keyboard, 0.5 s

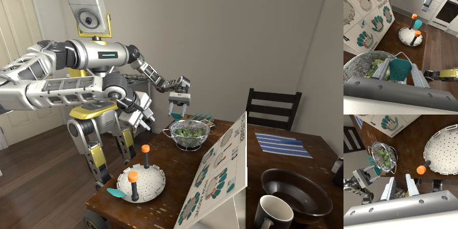R -83 250 544, 34 76 55, -40 65 -65, 28. L 26 299 760, -20 65 -73, -97 -2 25, 57. Base. Camera 484, 0 37 93, 100 -1 0

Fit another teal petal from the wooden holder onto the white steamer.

R> d59 f22 w106 q1 L> a27 f1 s68 k1 e15 l1 x5
